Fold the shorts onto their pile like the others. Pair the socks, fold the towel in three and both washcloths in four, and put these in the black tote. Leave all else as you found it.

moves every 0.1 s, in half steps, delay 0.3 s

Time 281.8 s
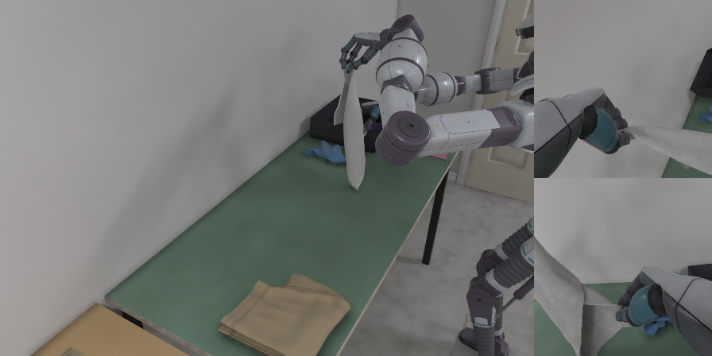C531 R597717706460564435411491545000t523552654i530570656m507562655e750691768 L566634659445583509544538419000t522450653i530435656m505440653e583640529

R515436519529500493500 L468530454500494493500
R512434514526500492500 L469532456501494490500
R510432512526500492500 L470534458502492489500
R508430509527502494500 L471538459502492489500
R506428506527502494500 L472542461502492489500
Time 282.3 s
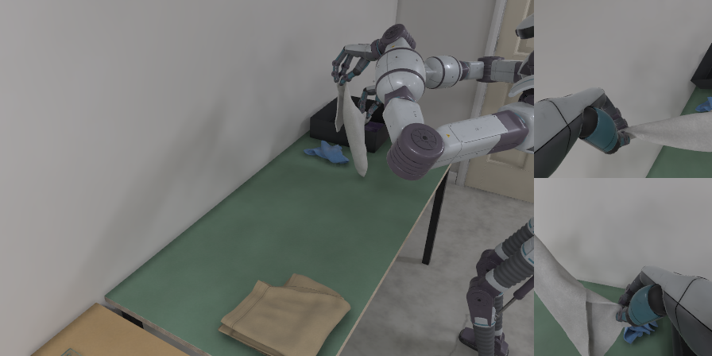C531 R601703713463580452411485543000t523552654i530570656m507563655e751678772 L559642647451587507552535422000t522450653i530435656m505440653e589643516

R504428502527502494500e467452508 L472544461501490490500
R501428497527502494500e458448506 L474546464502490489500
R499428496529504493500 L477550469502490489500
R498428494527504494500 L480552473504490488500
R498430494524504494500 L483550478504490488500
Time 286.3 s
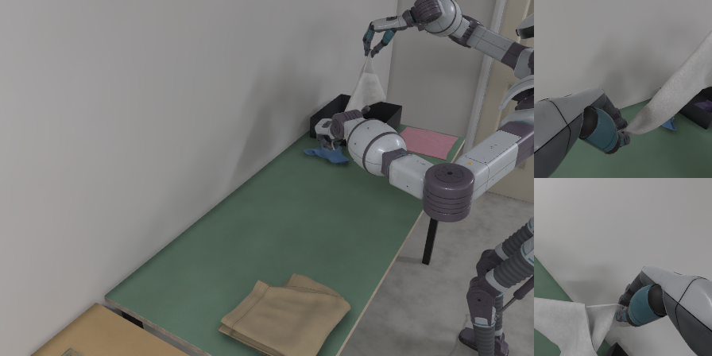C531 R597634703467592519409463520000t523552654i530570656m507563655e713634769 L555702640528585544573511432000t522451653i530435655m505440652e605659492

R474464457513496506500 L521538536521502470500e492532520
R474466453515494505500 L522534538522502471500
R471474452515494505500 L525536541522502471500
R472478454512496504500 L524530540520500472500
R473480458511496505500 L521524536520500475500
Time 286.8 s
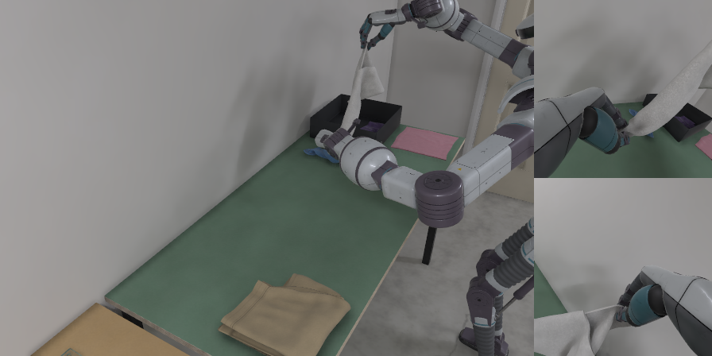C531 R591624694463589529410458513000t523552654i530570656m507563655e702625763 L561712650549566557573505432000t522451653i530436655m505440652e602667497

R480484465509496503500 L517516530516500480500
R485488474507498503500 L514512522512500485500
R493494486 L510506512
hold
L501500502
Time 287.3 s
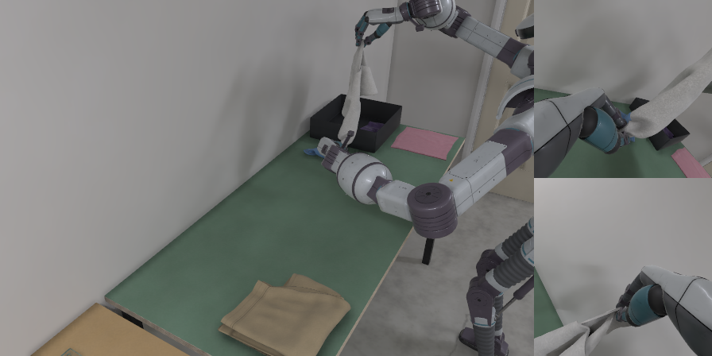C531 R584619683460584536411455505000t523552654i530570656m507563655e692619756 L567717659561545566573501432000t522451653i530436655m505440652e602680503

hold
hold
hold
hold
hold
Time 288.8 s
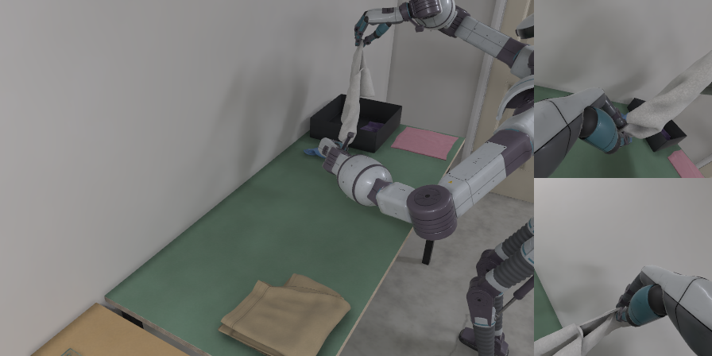C531 R583619682459584536411454505000t523552654i530570656m507563655e690618754 L568718660561543566573500432000t522451653i530436655m505440652e602683504

Lt500533501i499473500m500473502
Li499478498m500481500
Lt500509500i500490499m500489500
Lm500494500
hold
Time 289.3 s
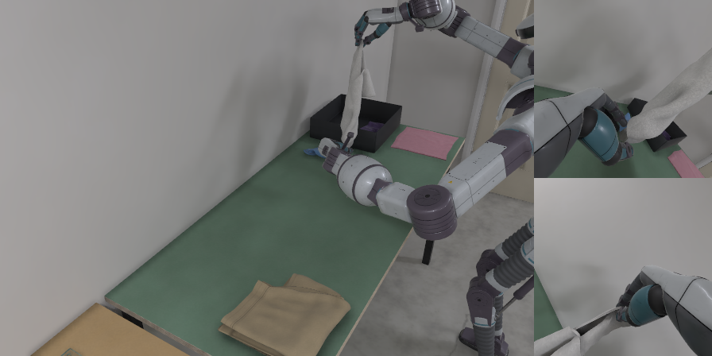C531 R583619682459584536411454505000t523552654i530570656m507563655e690618754 L568718660561543566573500432046t521477654i530410656m506411655e602683504

Lt500499500
Rt503540481
hold
hold
L494498487500502500500
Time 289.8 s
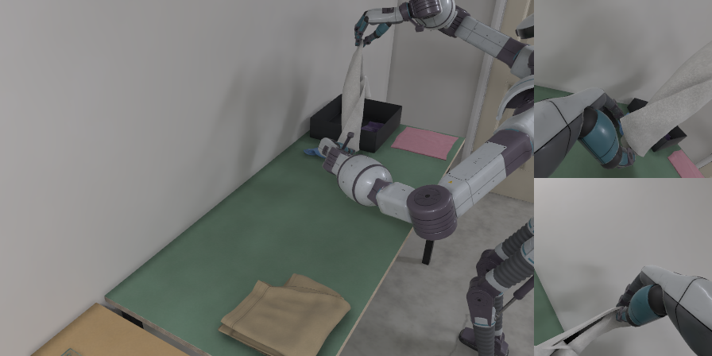C531 R583619682459584536411454505000t523552654i530570656m507563655e690618754 L568718660561543566573500432057t521481654i530404655m506404654e602683504

L490498473
L480496455
L475492444
L474490438e515478468
L480488444
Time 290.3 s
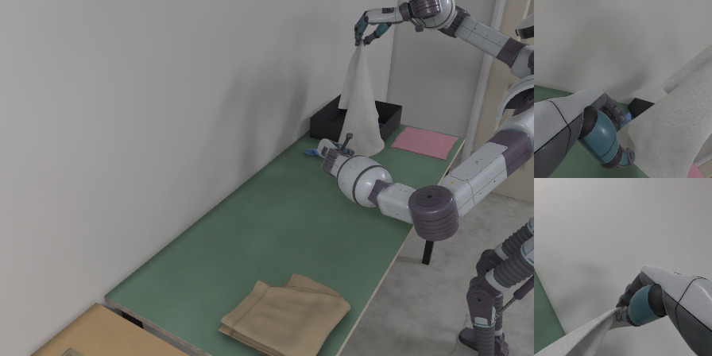C531 R583619683459584536411454505000t523552654i530570656m507563655e690618754 L566718657562543566573500431057t521481654i530404655m506404654e603683503

L491486458501502504500
L503484472502504511500
L510480479505506518500
L511476481506508520500
L514476481505508523500
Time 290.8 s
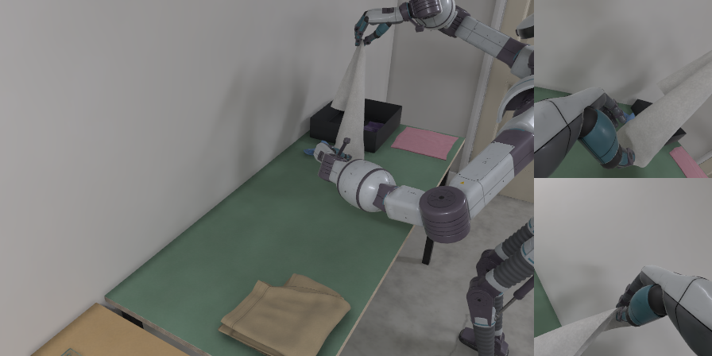C531 R583619682459584536411454505000t523552654i530570656m507563655e690618754 L562715644561544566572502431057t521481654i530404655m506404654e607678495

L514472481505508523500
L518470483504508521500
L518468483504508521500
L518466483504508521500
L521464484507508522500
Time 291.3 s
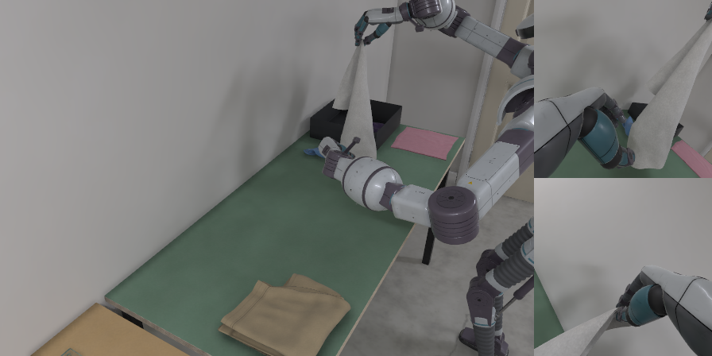C531 R583619682459584536411454505000t523552654i530570656m507563655e690618754 L565709639556552564566518427057t521481654i530404655m506404654e611675490

L521460484507508522500
L522460483504508521500
L521460484503508519500
L520462487504506517500
L518470491504506514500
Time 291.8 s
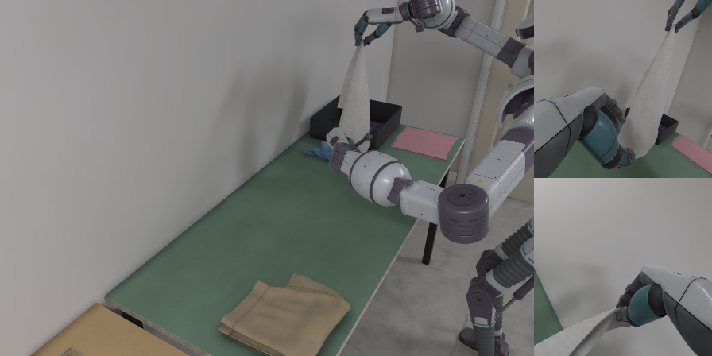C531 R583619682459584536411454505000t523552654i530570656m507563655e690618754 L570700635549560563556533424057t521481654i530404655m506404654e614670485

L512478492504504509500
hold
L502496499
L500500500500500500500
hold
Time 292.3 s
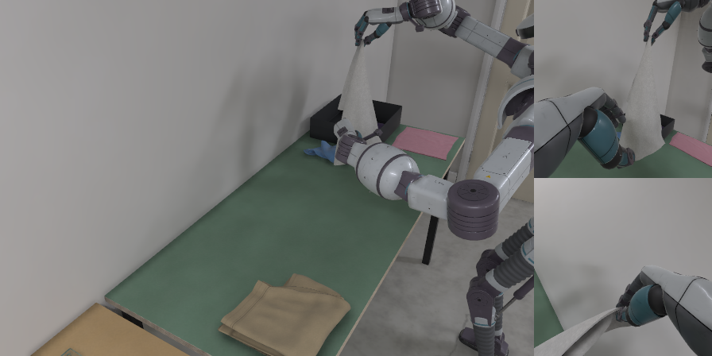C531 R584619682459584536411454505000t523552654i530570656m507563655e690618754 L574693632544564563548542423057t521481654i530404655m506404654e617664481

hold
hold
hold
hold
hold
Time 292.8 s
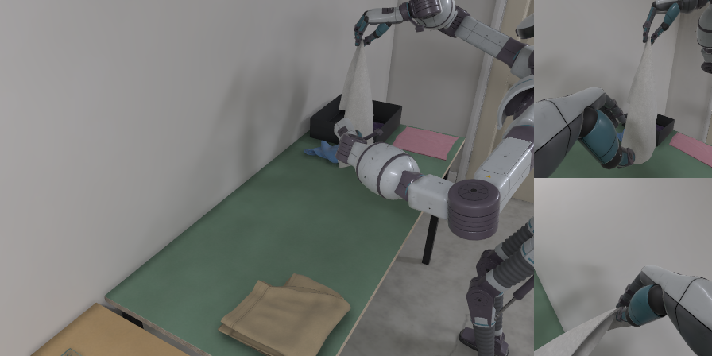C531 R583619682459584536411454505000t523552654i530570656m507563655e690618754 L574692632544564563548542423057t521481654i530404655m506404654e617664481

hold
hold
hold
hold
L492494503498504501500e491502508
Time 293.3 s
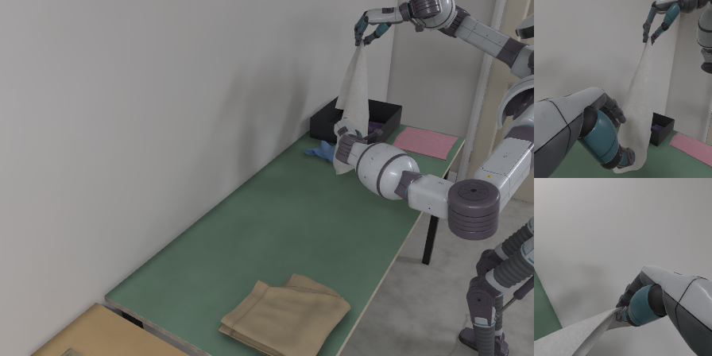C531 R583619682459584536411454505000t523552654i530570656m507563655e690618754 L574692632544564563548542423057t521481654i530404655m506404654e617664481

L481486508499506503500e483510518
L469476515498510504500
L461472521498514504500
L455468527498516504500
L452466529499518506500
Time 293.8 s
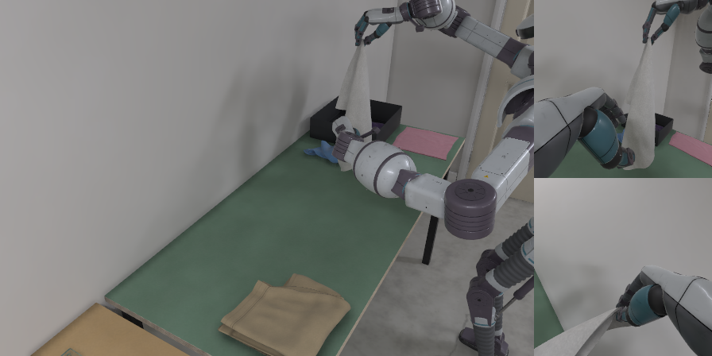C531 R584619682459584536411454505000t523552654i530570656m507563655e690618754 L571691633545565561546543422057t521481654i530404655m506404654e615665482

L452464532497518507500
L452464532497518507500
L451466535496518505500e447514583
L452468536495518503500e447506587
L455470541494518502500e447500594
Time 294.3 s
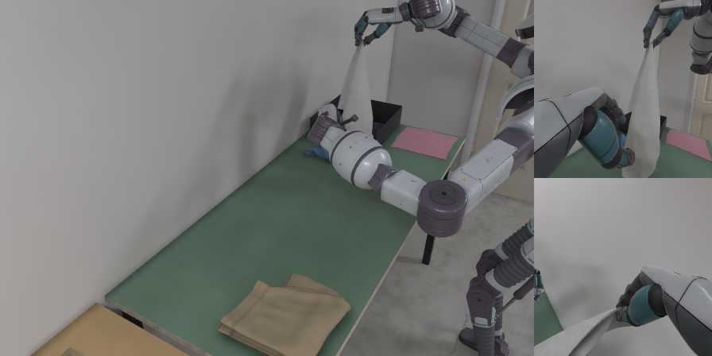C531 R583619682459584536411454505000t523552654i530570656m507563655e690618754 L560683640551568553532542415057t521481654i530404655m506404654e605674497

L459470546493518500500e449496598
L463474553493520500500
L464474555493518500500
L469476554494518502500
L472478549494516502500
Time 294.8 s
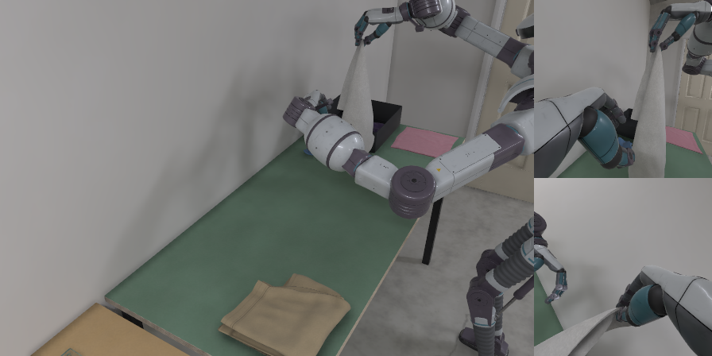C531 R583619682459584536411454505000t523552654i530570656m507563655e690618754 L549675649558570541517539409057t521481654i530404655m506404654e592676519

L481484541496512501500
L486490530497508499500
L492496517
hold
hold
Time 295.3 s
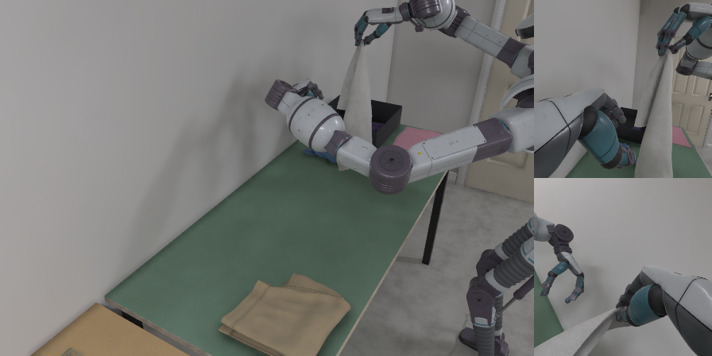C531 R583619683459584536411454505000t523552654i530570656m507563655e690618754 L542670661563572529504535406057t521481654i530404655m506404654e582673544

hold
hold
L500500500
hold
hold
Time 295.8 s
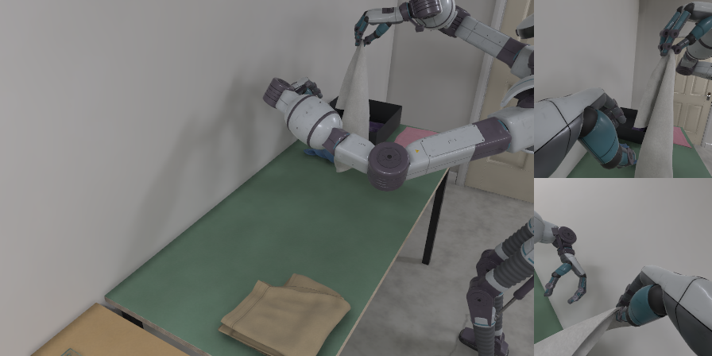C531 R583619682459584536411454505000t523552654i530570656m507563655e690618754 L542670662564572529503534406057t521481654i530404655m506404654e582672548

hold
hold
hold
hold
hold
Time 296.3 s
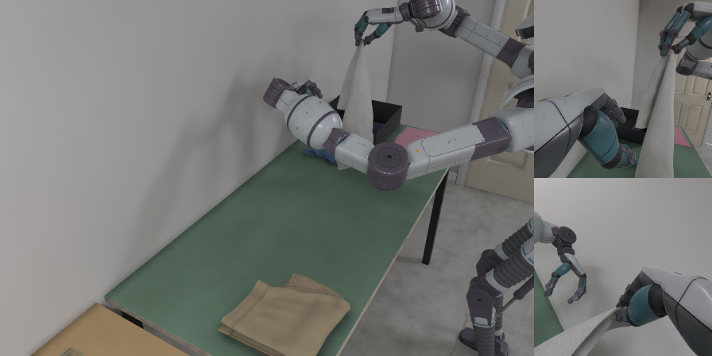C531 R583619682459584536411454505000t523552654i530570656m507563655e690618754 L542670662564572529503534406057t521481654i530404655m506404654e582672548

hold
hold
hold
hold
hold
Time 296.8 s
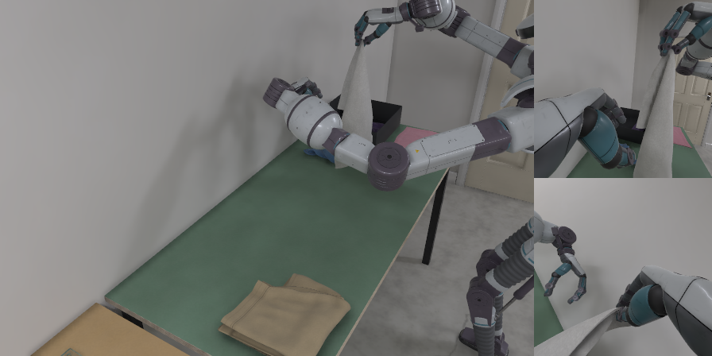C531 R583619682459584536411454505000t523552654i530570656m507563655e690618754 L542670662564572529503534406057t521481654i530404655m506404654e582672548

hold
hold
hold
hold
hold
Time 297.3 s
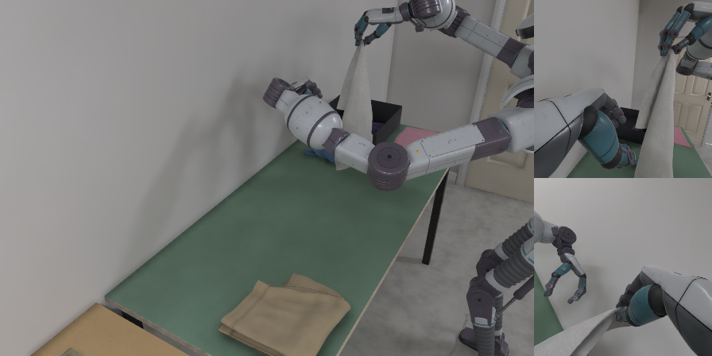C531 R583619682459584536411454505000t523552654i530570656m507563655e690618754 L542670662564572529503534406057t521481654i530404655m506404654e582672548

hold
hold
hold
hold
hold
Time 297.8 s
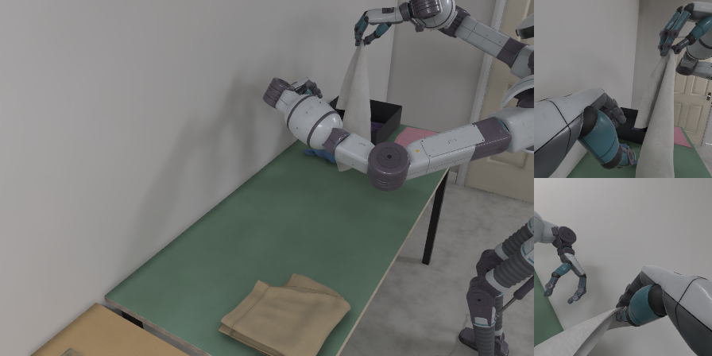C531 R583619682459584536411454505000t523552654i530570656m507563655e690618754 L542670662564572529503534406057t521481654i530404655m506404654e582672548

hold
hold
hold
hold
hold
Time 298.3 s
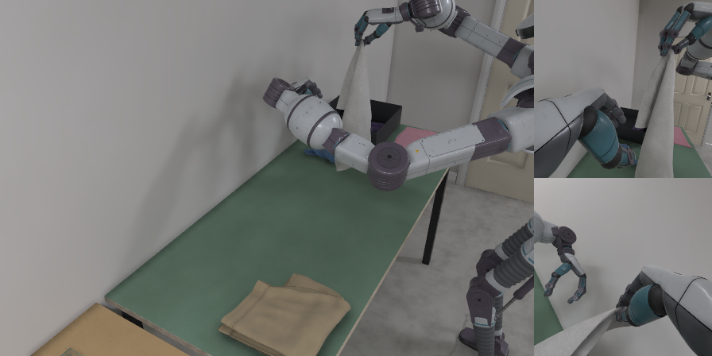C531 R583619682459584536411454505000t523552654i530570656m507563655e690618754 L542670662564572529503534406057t521481654i530404655m506404654e582672548

hold
hold
hold
hold
hold
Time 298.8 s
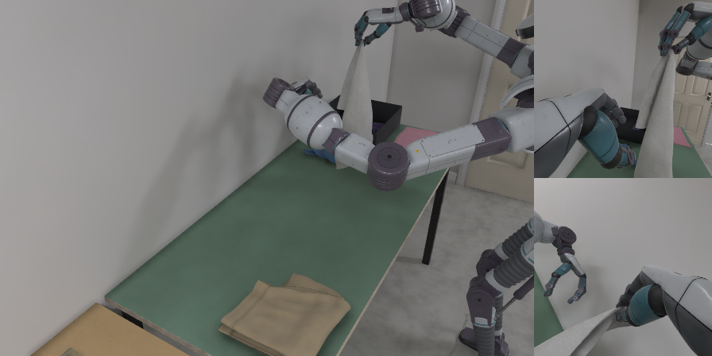C531 R583619682459584536411454505000t523552654i530570656m507563655e690618754 L542670662564572529503534406057t521481654i530404655m506404654e582672548

hold
hold
hold
hold
hold
hold
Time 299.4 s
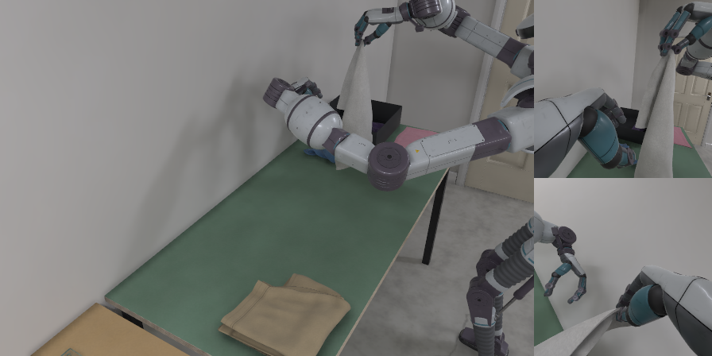C531 R583619682459584536411454505000t523552654i530570656m507563655e690618754 L542670662564572529503534406057t521481654i530404655m506404654e582672548

hold
hold
L499502503498498497500
L498506504497496492500
L497514507498494487500
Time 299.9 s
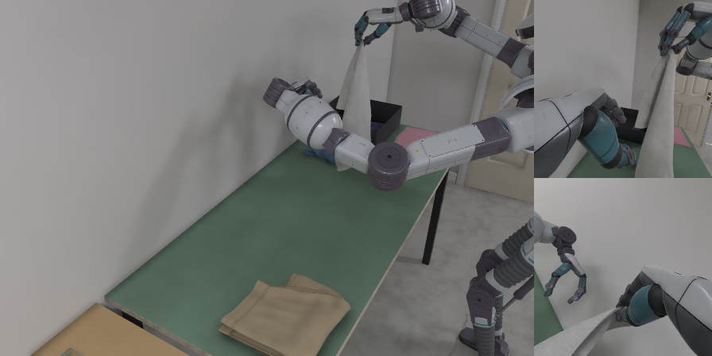C531 R583619682459584536411454505000t523552654i530570656m507563655e690618754 L542670662564572529503534406057t521481654i530404655m506404654e582672548

L497518509498490482500
L496522512496488479500e504512495
L494520513495488477500e504510495
L494524513495488474500
L494526513495486474500
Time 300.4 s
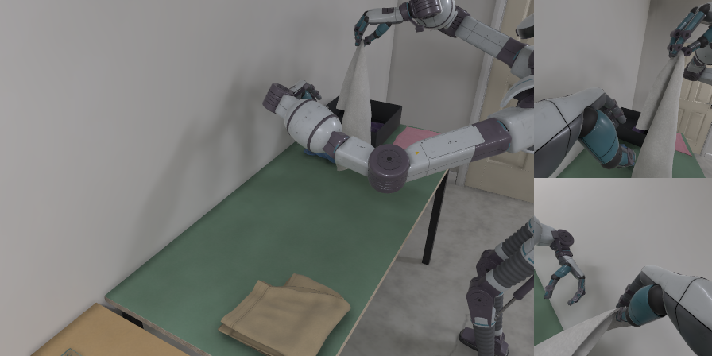C531 R583619682459584536411454505000t523552654i530570656m507563655e690618754 L542672664569566531512532406057t521481654i530404655m506404654e582674548

L496524512495486474500
L496522512496486476500
L496524512496486476500
L496524512496486476500
L496524512495488474500
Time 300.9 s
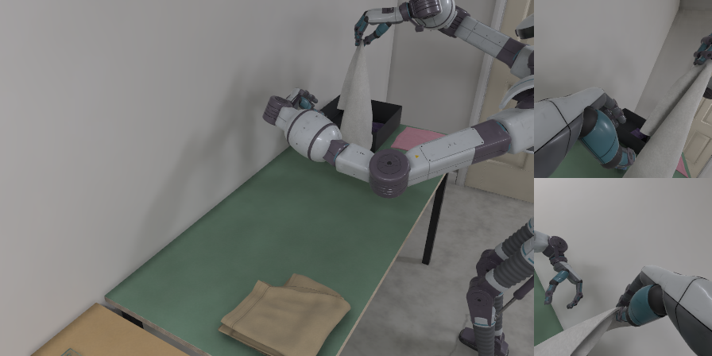C531 R583619682459584536411454505000t523552654i530570656m507563655e690618754 L541677667578551536528523407057t521481654i530404655m506404654e583678547

L496526512495488474500
L497524514495486474500
L496524512496486476500e507512486
L498522511496488479500e507510488
L497518509497488481500e506510491
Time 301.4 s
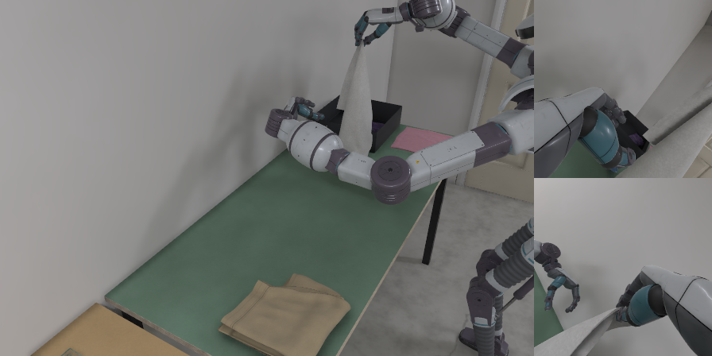C531 R583619682459584536411454505000t523552654i530570656m507563655e690618754 L540683671583535544542512410057t521481654i530404655m506404654e585683546

L501518509496490483500
L499514506498494487500
hold
L498502501499498498500
hold
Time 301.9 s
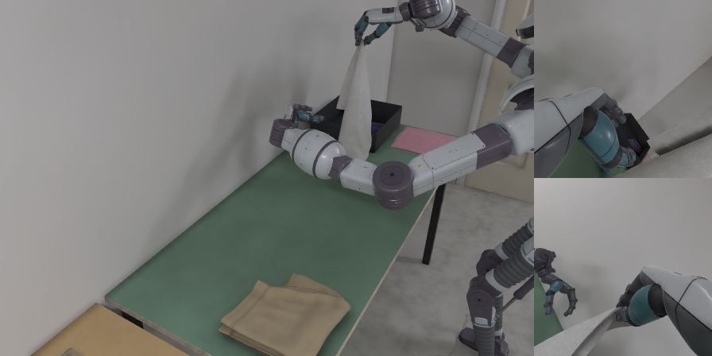C531 R583619682459584536411454505000t523552654i530570656m507563655e690618754 L539687674583522551552501415057t521481654i530404655m506404654e587687544

hold
hold
hold
L500500500
hold
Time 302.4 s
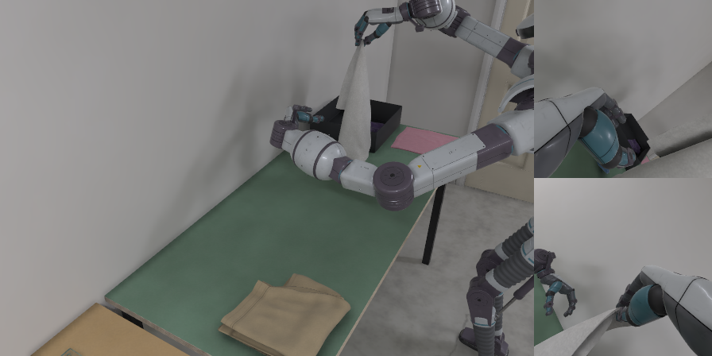C531 R584619682459584536411454505000t523552654i530570656m507563655e690618754 L539688674583521552553500415057t521481654i530404655m506404654e587687544

hold
hold
hold
hold
hold
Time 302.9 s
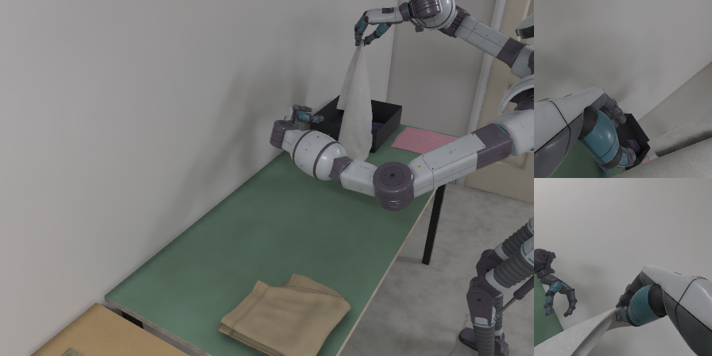C531 R583619682459584536411454505000t523552654i530570656m507563655e690618754 L539688674583521552553500415057t521481654i530404655m506404654e587687544

hold
hold
hold
hold
hold
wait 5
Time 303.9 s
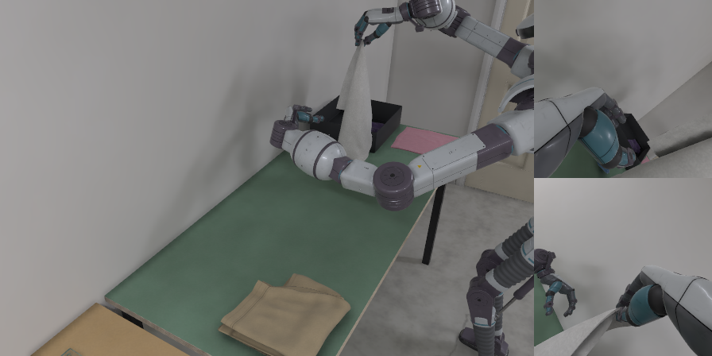C531 R583619682459584536411454505000t523552654i530570656m507563655e690618754 L539688674583521552553500415057t521481654i530404655m506404654e587687544

hold
hold
hold
hold
hold
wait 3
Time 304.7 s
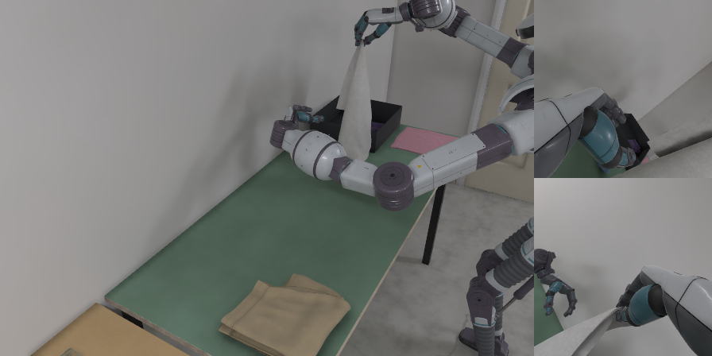C531 R583619682459584536411454505000t523552654i530570656m507563655e690618754 L539688674583521552553500415057t521481654i530404655m506404654e587687544

hold
hold
hold
hold
hold
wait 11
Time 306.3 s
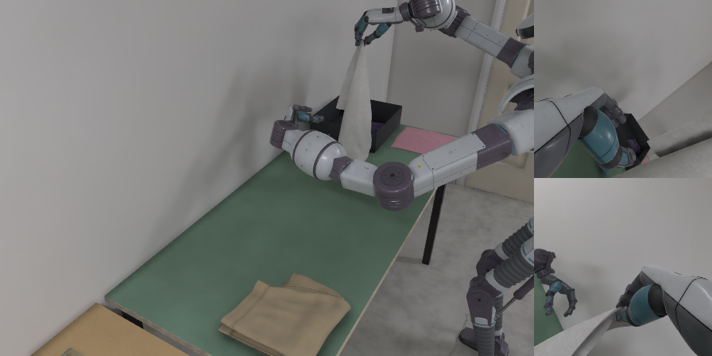C531 R583619682459584536411454505000t523552654i530570656m507563655e690618754 L539688674583521552553500415057t521481654i530404655m506404654e587687544

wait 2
R501500502502496499500
R502500503502492499500
R503500505502486499500
R503500505500482500500e528510520
R504498507500478500500
R504498507500476500500
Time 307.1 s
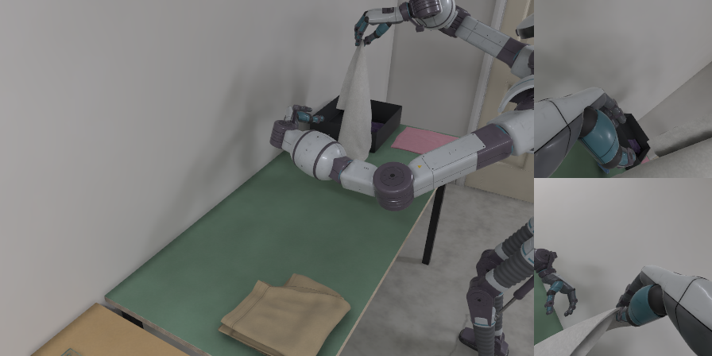C531 R584619683459584536411455502000t523552654i530570656m507563655e691619755 L539688674583521552553500415057t521481654i530404655m506404654e587687544

R505498508502476499500
R504500507501474497500
R503500508501474497500
R503500508500474500500
R504498509500476500500
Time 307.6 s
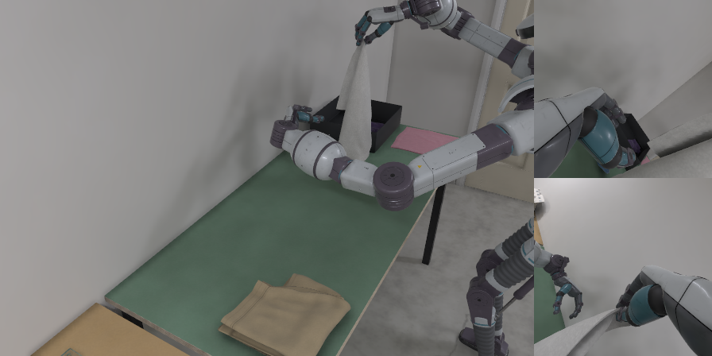C531 R584619684453584529412456486000t523552654i530570656m507563655e698622760 L539688674583521552553500415057t521481654i530404655m506404654e587687543

R505500508501476497500
R504500507501476497500
R503500505502474499500e522512512
R502500506502474499500
R503500508500474500500
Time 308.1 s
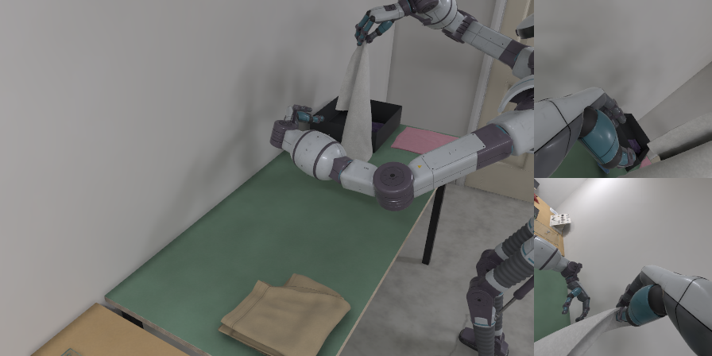C531 R585619685450584520416457467000t523552654i530570656m507563655e704627764 L539688674583521552553500415057t521481654i530404655m506404654e587687543

R504500509499476498500
R504500509501476497500
R503498508501474497500
R503502505501474497500
R502502506502476499500
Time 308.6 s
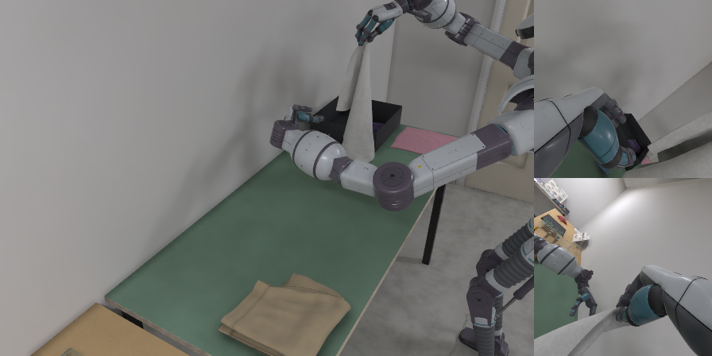C531 R586619686447584510425459449000t523552654i530570656m507563655e709631767 L539688674583521552553500415057t521481654i530404655m506404654e587687543

R503500508502476499500e501512502
R503500508501474497500e497512499
R503500508501474497500
R502500506502478499500
R501502504502480499500
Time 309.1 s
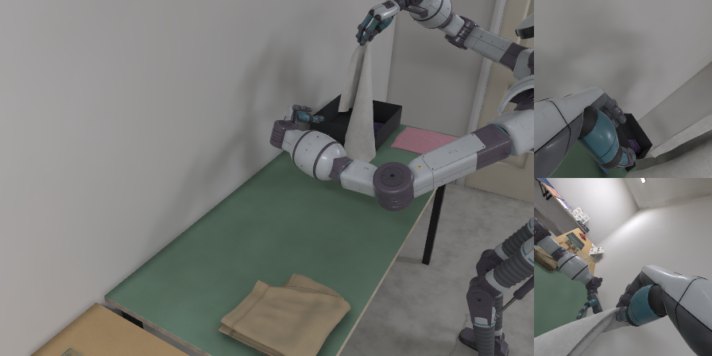C531 R587619687447585500437461433000t523552654i530570656m507562654e710635768 L539688674583521552553500415057t521481654i530404655m506404654e587687543

R501500502501484497500
R501498502501488497500
hold
R501500502500498500500
hold
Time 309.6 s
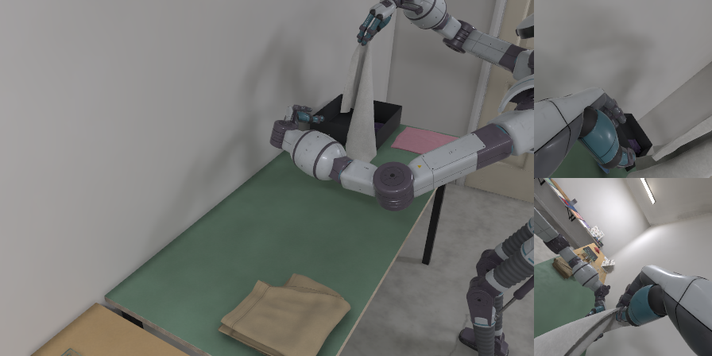C531 R587619689449586491450462422000t524552654i530570656m507562654e707639767 L539688674583521552553500415057t521481654i530404655m506404654e587687543

hold
hold
hold
hold
hold
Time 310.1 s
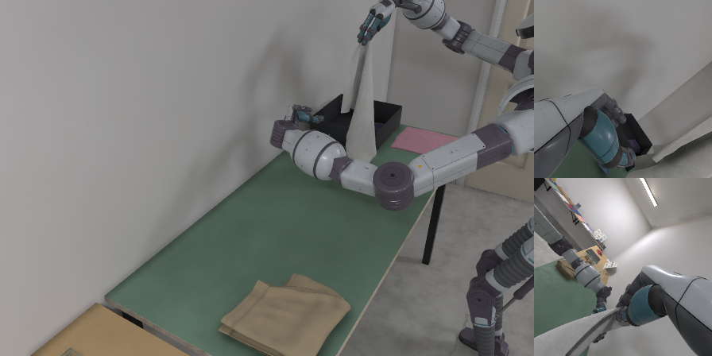C531 R587619689450586490452462421000t524552654i530570656m507562654e707640767 L539688674583521552553500415057t521481654i530404655m506404654e587687543

hold
hold
hold
hold
hold
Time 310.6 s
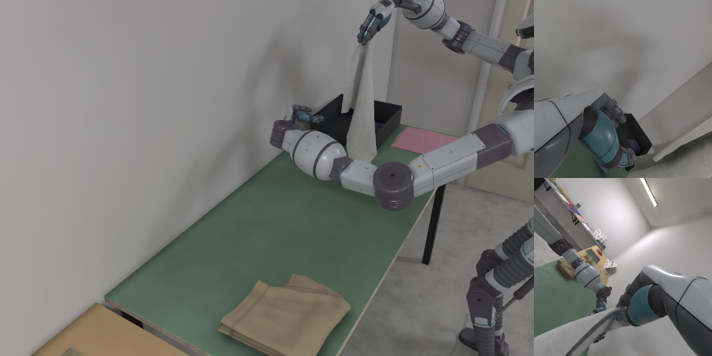C531 R587619689450586490452462421000t524552654i530570656m507562654e707640767 L539688674583521552553500415057t521481654i530404655m506404654e587687543

hold
hold
hold
hold
hold
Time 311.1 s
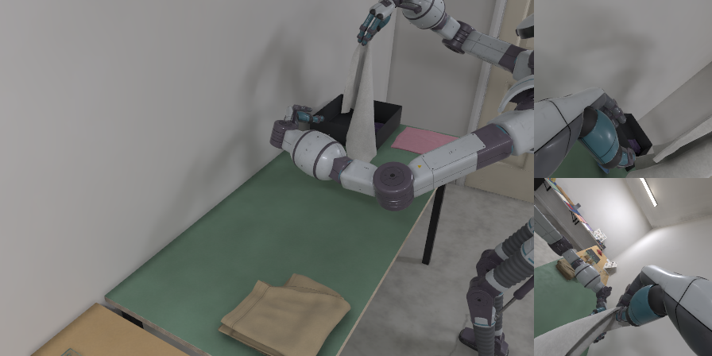C531 R587619689450586490452462421000t524552654i530570656m507562654e707640767 L539688674583521552553500415057t521481654i530404655m506404654e587687544

hold
hold
hold
hold
hold
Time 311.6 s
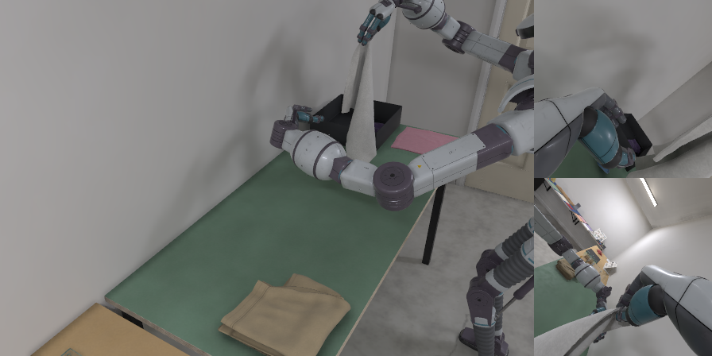C531 R587619689450586490452462421000t524552654i530570656m507562654e707640767 L539688674583521552553500415057t521481654i530404655m506404654e587687544

hold
hold
hold
hold
hold
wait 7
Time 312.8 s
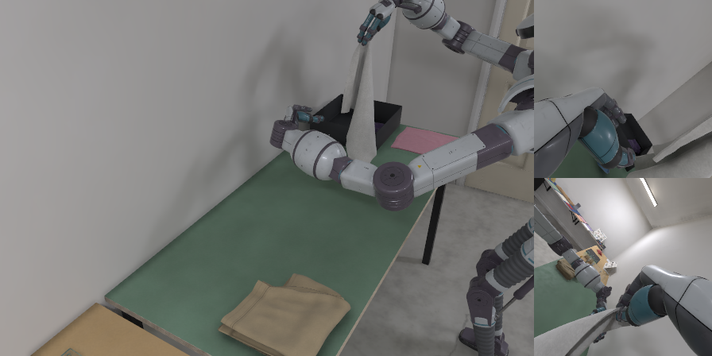C531 R587619689450586490452462421000t523552654i530570656m507562654e707640767 L539688674583521552553500415057t521481654i530404655m506404654e587687543

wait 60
L504496499t500498500i500501500m500501500
L512492500t500495500i500505500m500504500
L519488497500502500500t500494500m500508500
L524484496t500495500i500505500m500505500
L529482497500502500500t500495500i500505500m500505500
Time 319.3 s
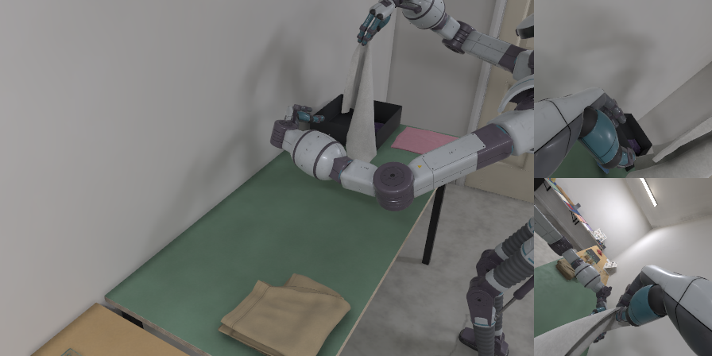C531 R587619689450586490452462421000t523552654i530570656m507562654e707640767 L540687674583521552553500415055t522480654i530404655m506404654e587687543

L532482501500502500500t500495500i500505500m500504500
L533484502500504500500t500497499i500502500m500501500
L533486502t501487497i500508498m500504499
L531490504t500498500i500501500m500501500
L529496505502502499500t500492499i500505499m500503499
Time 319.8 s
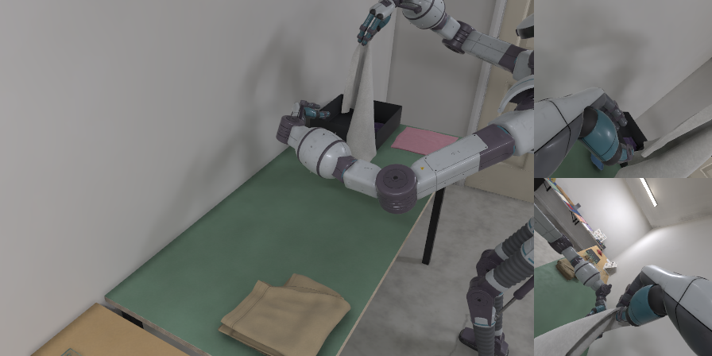C531 R587619689450586490452462421000t523552654i530570656m507562654e707640767 L546683674584521550551500414039t522472654i530412655m506413654e588687539

L529496507t499505501i500497501m500499501
L531500511e502498492
L530500514
L530500514
L532502515
